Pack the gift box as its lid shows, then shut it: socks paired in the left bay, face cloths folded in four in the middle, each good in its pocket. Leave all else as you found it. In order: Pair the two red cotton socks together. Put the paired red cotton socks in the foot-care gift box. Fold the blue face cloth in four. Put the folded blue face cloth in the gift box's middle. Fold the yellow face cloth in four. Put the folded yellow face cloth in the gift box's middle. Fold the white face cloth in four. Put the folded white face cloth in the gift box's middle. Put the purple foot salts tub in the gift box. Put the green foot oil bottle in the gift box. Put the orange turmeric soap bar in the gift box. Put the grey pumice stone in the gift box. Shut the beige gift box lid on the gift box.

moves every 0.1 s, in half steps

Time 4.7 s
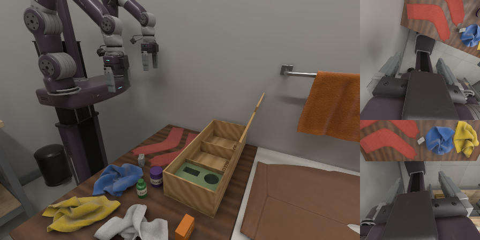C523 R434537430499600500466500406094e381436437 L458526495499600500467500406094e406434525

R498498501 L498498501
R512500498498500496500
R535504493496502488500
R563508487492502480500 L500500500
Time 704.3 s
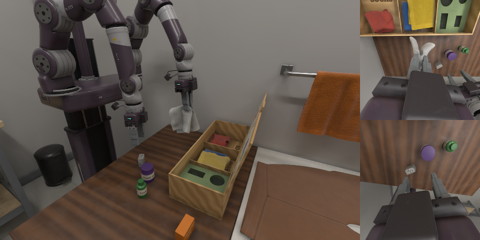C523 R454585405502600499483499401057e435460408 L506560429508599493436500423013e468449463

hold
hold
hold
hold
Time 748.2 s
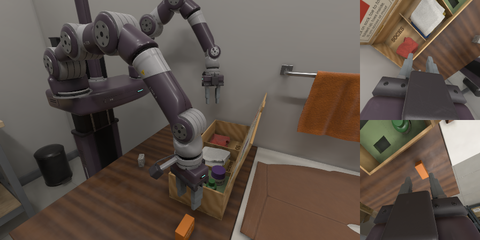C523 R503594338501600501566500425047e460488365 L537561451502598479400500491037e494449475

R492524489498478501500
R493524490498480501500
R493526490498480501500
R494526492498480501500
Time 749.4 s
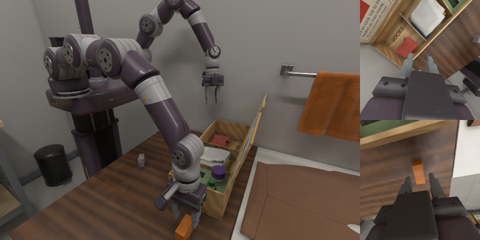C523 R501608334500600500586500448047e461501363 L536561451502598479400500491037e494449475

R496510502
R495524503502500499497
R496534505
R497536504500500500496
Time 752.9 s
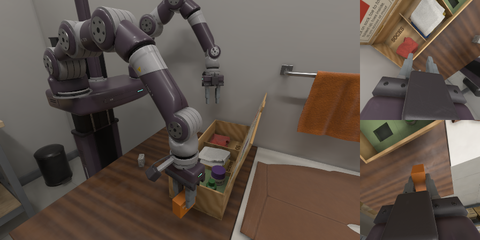C523 R500591338501600499572499431030e459486365 L537561451502598479400500491037e494449475

R498464522501526502500
R499470523503528501500
R500474525502530499500
R501482529500530500500
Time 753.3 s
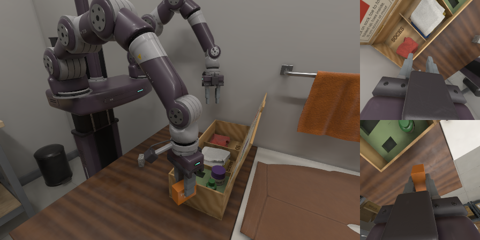C523 R500586342501600500556500417030e458480368 L537561451502598479400500491037e494449475

R502488533500530500500
R503492539500530500500
R506492546500532500500
R510492553500534500500
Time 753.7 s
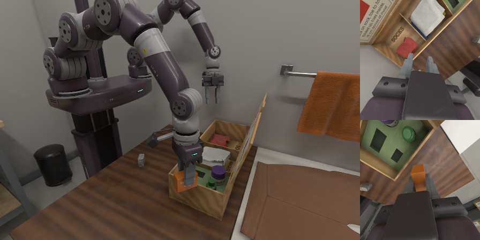C523 R501584351500600499536499407030e460476373 L537561451502598479400500491037e494449475

R511494560502536499500
R515496562502536499500
R515496562502536499500
R515496558500534500500
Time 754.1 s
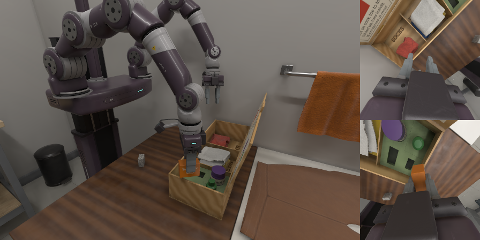C523 R505584364500600500510499401030e462474380 L537561451502598479400500491037e494449475

R514496556500534500500
R514500553503532501500
R515504551502532499500
R517510550502532499500
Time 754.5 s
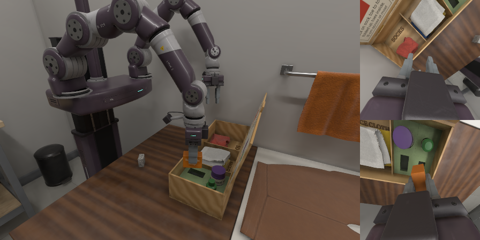C523 R508584373500600500490500401030e464474387 L537561451502598479400500491037e494449475

R517514550502532499500
R517518545500530500500
R514520540500526500500
R511522535502522499500
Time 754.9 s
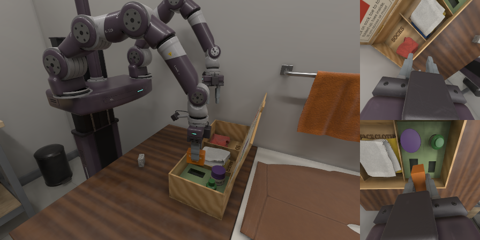C523 R512589384500600500466499406030e468478393 L537561451502598479400500491037e494449475

R509522527502518499500
R505522518500514500500
R503522510499512498500
R501522506501508497500
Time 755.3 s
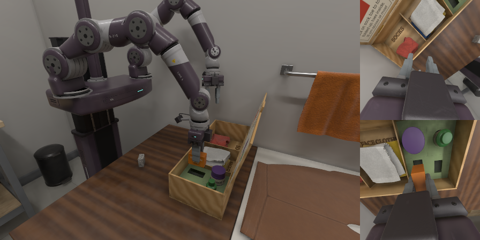C523 R514594387500600500457500410030e470483395 L537561451502598479400500491037e494449475

R500524504502506499500
R499524503500506500500
R499524503500506500500
R497526504
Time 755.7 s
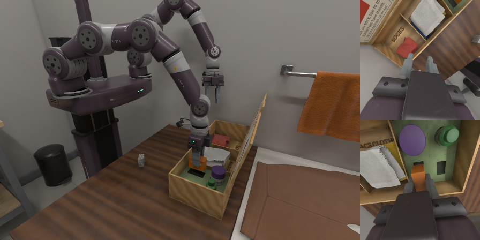C523 R514600388500600500453500412030e471488395 L537561451502598479400500491037e494449475

R498524501
R497514499
hold
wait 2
R496500502
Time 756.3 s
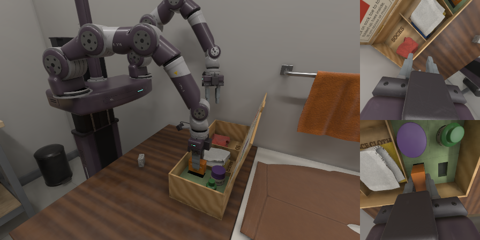C523 R514603388500600500453500412030e472491395 L537561451502598479400500491037e494449475

R496504502
R496508502
R496510500
R496510500
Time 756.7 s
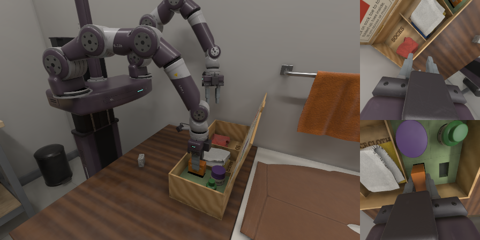C523 R514604388500600500453500412030e472492395 L537561451502598479400500491037e494449475

R497508499
R497508499
R497510499
R497498499
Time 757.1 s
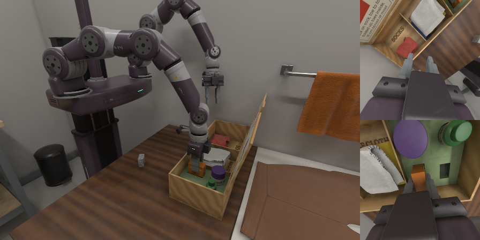C523 R514607388500600500453500412030e473494395 L536561451502598479400500491037e494449475

hold
hold
hold
hold
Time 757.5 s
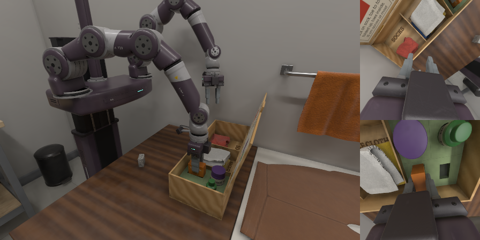C523 R514607388500600500453500412030e473494395 L537561451502598479400500491037e494449475

hold
hold
R496496502
R495496503
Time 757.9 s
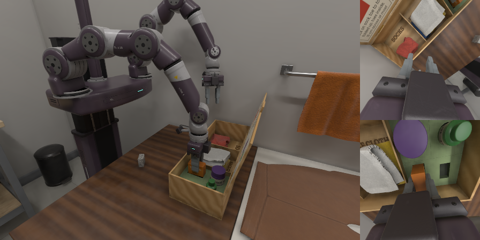C523 R514606389500600500453500412030e473493395 L537561451502598479400500491037e494449475

R495500503
R496506500
R497510499
R497510499
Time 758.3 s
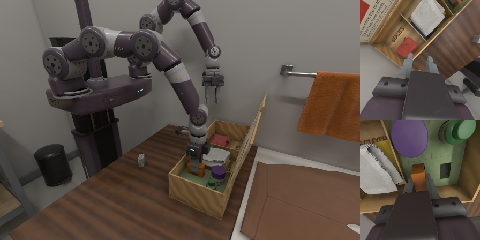C523 R513608389500600500453500412030e473494395 L537561451502598479400500491037e494449475

R498508501
R498508501
R497510499
R497510499
